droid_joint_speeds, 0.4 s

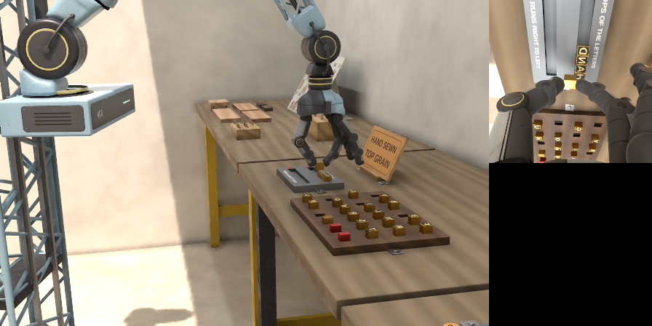R joints -11 40 2 109 -3 31 -1, 673 137 64, -1 0 -100, 96 28 -1, 16, tips 0 -21 176, 30 95 176, 0 17 178, -30 94 176. Torso joints 555. Camera 630 -1322 402, -10 97 -23, 99 10 -3

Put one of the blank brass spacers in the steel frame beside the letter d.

[-0.22, 0.09, -0.01, -0.11, 0.01, 0.03, 0.20, 0.99, 0.000, 0.000, 0.000, 0.000, 0.000, 0.000, 0.000, 0.000, 0.000, 0.000, 0.000, 0.000, 0.000]
